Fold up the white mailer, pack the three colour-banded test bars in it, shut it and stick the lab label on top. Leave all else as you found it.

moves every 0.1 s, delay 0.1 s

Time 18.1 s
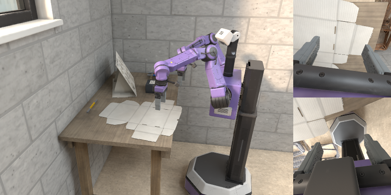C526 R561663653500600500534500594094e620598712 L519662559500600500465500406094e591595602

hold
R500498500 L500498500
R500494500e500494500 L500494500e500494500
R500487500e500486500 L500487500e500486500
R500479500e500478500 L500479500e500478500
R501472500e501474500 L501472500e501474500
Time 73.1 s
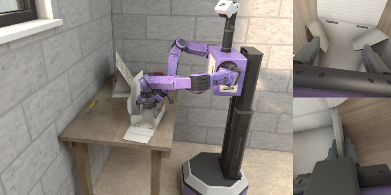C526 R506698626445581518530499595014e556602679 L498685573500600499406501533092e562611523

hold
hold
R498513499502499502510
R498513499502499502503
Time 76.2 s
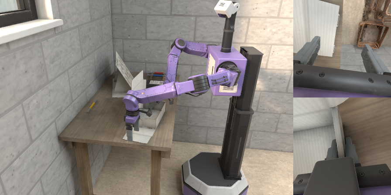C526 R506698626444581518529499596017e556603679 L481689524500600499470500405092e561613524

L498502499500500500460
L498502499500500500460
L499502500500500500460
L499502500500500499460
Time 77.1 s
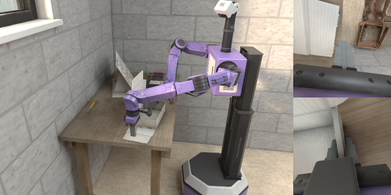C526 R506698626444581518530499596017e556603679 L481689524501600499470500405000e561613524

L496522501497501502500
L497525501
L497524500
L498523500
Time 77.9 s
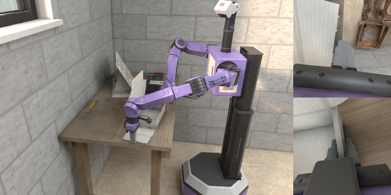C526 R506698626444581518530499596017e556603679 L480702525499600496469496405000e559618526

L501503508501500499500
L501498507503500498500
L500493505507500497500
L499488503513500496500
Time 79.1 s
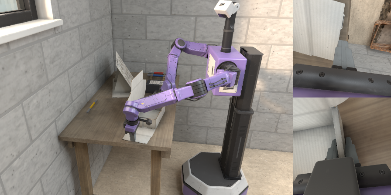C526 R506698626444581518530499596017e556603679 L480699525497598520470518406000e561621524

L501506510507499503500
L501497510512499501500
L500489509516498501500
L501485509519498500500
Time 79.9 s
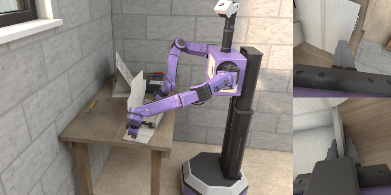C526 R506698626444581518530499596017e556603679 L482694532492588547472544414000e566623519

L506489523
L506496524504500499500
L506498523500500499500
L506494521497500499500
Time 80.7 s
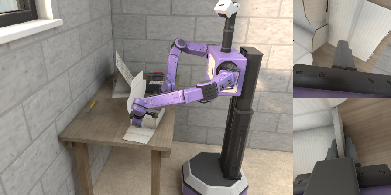C526 R506698626444581518530499596017e556603679 L487685547492589546473542414000e572615514

hold
hold
L498501500
hold
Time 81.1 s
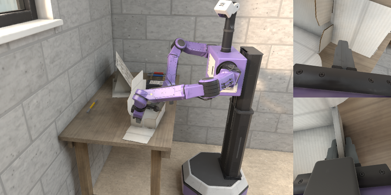C526 R506698626444581518530499596017e556603679 L487682549491591541472537412000e572614514

hold
hold
L498502500
L497503499
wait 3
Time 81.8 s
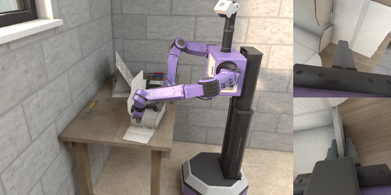C526 R506698626444581518530499596017e556603679 L487683549491591541472537412000e572614514

L494506481490502498500e495501505
L490510463480503497500
L485516448473503495500
L484521445471502494500
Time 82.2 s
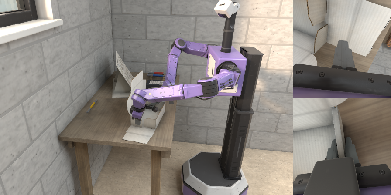C526 R506698626444581518530499596017e556603679 L485684542494595529470526408000e568614517

L485529449474501495500
L487535458477501497500
L491537473
L495534486492500500500
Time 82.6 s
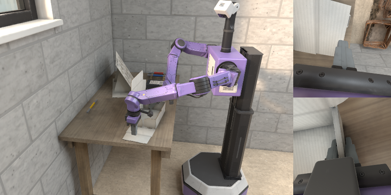C526 R506698626444581518530499596017e556603679 L481693526499600502470501405000e561616524

L498529496
L499523500498500500500
L501514505e500506499
L501507509500500500500
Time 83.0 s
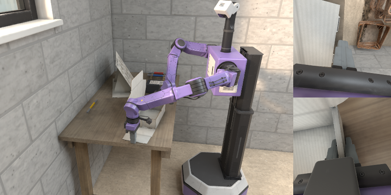C526 R506698626444581518530499596017e556603679 L481702525499600497470497405000e559619526

L501499508502500499500
L500495506505500498500
L499490503509500497500
L500486505513500496500
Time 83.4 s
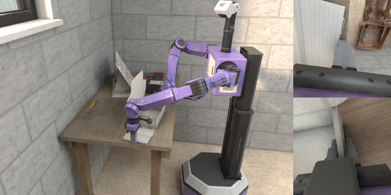C526 R506698626445581518530499596017e556603679 L481702526500600499470499405000e560619525

L500484507514500496500
L501483509514500496500
L501483512512500496500
L502483514511500496500
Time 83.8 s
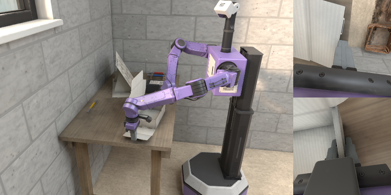C526 R506698626444581518529499596017e556603680 L482696528504599514470514406000e559619526

L503484516509501497500
L503485517508500498500
L502490514
hold
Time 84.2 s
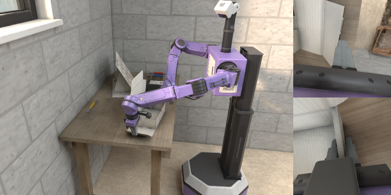C526 R506698626444581518529499596017e556603679 L483690532507597523471524407000e560618525

L499500505502501499500
hold
hold
hold
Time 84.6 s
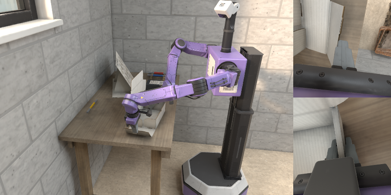C526 R506698626444581518529499596017e556603679 L483689533508597524470525408000e560618525

L495502492499500502500
L492503482498499504500
L489509474497498507500
L489518474497498509500
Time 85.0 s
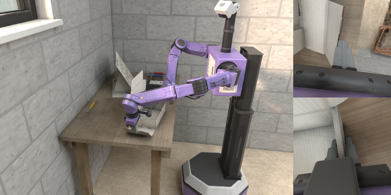C526 R506698626444581518530499596017e556603679 L482689530505597523470523407000e560618525

L492527481499498508500
L495531491501499507500
R498508500 L499526501504499504500
L501516509506499503500
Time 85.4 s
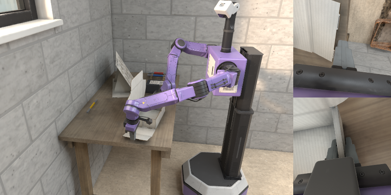C526 R506698626444581518530499596017e556603679 L480697524496597522470520407000e562621523

L502506512509498502500e509508491
L501499512512498502500e507506492
L502492511515498501500e506505493
L502487513517498500500e504503495
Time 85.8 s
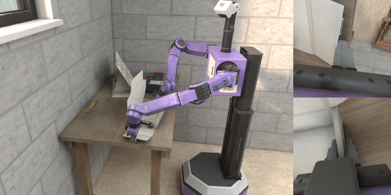C526 R506698626444581518530499596017e556603679 L481699528493594532471529409000e564623520

L503484518518498500500e507503493
L504483521517498499500
L504484524514499499500
L504486523510499499500
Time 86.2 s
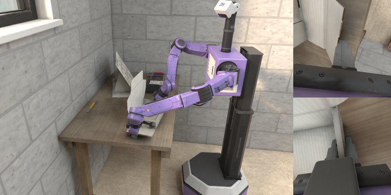C526 R506698626444581518529499596017e556603679 L482693533492587549473546415000e567624518

L505493524506500499500
L506499524502500499500
L506497523498501499500
L507491524494502500500
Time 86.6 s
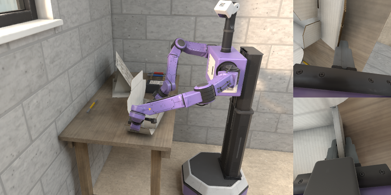C526 R505698626444581518529499596017e556603680 L484690540492584554474551418000e569622516

L507482523490502500500
L506478522487502501500
L504482516489501501500
hold
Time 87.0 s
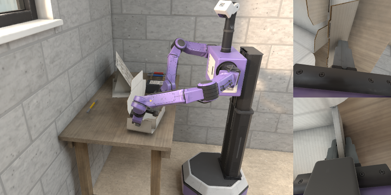C526 R505698626444581518529499596017e556603679 L487684548492589544472541413000e572616513

hold
hold
hold
L500499504499500500540
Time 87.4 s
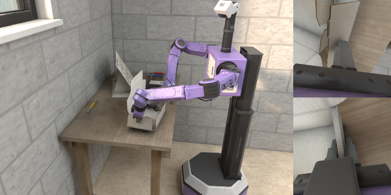C526 R505698626444581518529499596017e556603679 L487682549491591541472537412000e573615513

L502498510497500501540
L506498523497500501540e504499497
L509501535498500500528
L510504541500500500500
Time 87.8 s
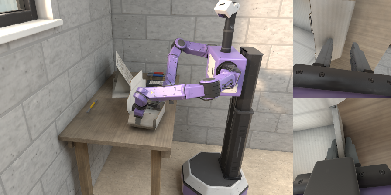C526 R505698626444581518529499596017e556603679 L489681554490592539471535411054e574615512

L509508542500499502500
L506511537497499505500
L502513530494498509500
L497517520489497514500
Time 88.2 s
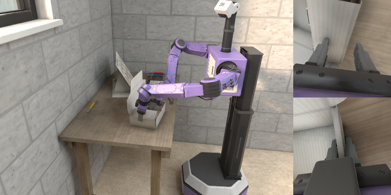C526 R505698626444581518530499596017e556603679 L492683567487592537471532410055e573614513

L493522511486497519500
L490525504484497523500e502504498
L488525498484498526500
L486524490485499528500
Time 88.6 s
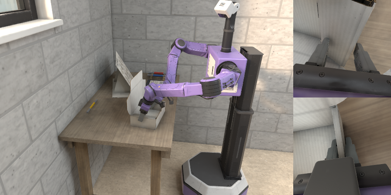C526 R505698626444581518530499596017e556603679 L491689571466592521470510405055e574614512

L485522485486501528500
L489515487490501520500
L493509492495501511500
hold
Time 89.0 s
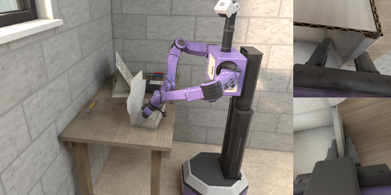C526 R505698626444581518530499596017e556603679 L487695567441580509470489405056e576617511

hold
hold
hold
L498503499499500500460
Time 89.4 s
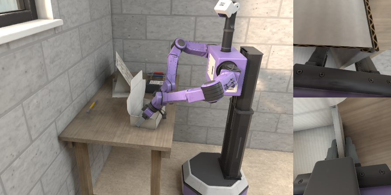C526 R505698626444581518530499595017e556603679 L487695567440579509470487406056e576617511

L498502499499500500460
L498502498499500500460
L497503496499499500490
L498505501498500500492
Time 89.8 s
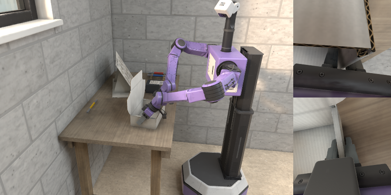C526 R506698625444581519530498595018e556603679 L487695566440579510470489405015e576617510

L498503501497500500492
L498502500497500500491
L498504500497500500492
L498503500497500501492
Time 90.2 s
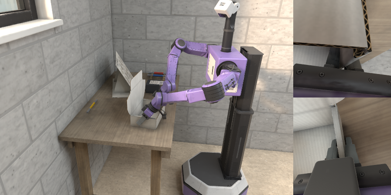C526 R506698625445581519530498595018e556603679 L487695567440579511470490405015e576617510

L498503501497500501492
hold
hold
hold
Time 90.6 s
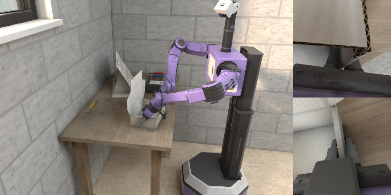C526 R506698625445581519530498595018e556603679 L487695567440579512469491405014e577617510

L498504501498500500508
L498506501500500500500
L498508502503500498500
L499511502506500498500
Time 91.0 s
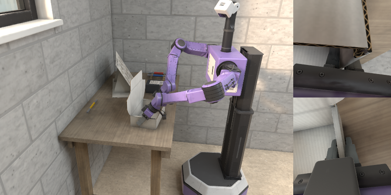C526 R506698625445581519530498595018e556603679 L487696567441580513469492405015e577617510

L499514502506500498500
L499516501504500498500
L498516501
L498516500
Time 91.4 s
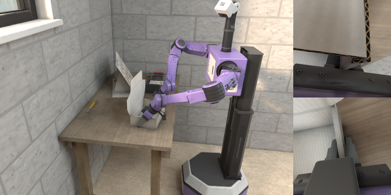C526 R506698625445581519530499595018e556603679 L487697567443580517470498405014e577618510

hold
hold
L497514500
hold
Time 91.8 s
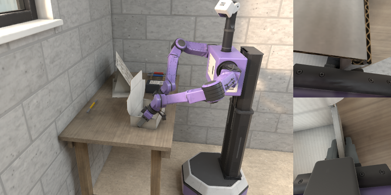C526 R506698625445581519530498595018e556603679 L487698567444581516470498405014e576617511

hold
hold
R498509501501499502534 L497513500501500502538
hold
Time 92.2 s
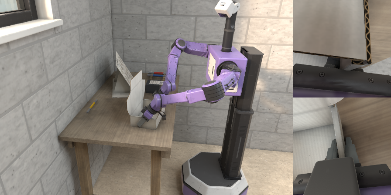C526 R506698625444581519530498595026e556603678 L487698567444581516470498405022e576617511

hold
hold
R498506501 L496510500
R498486501 L496491500
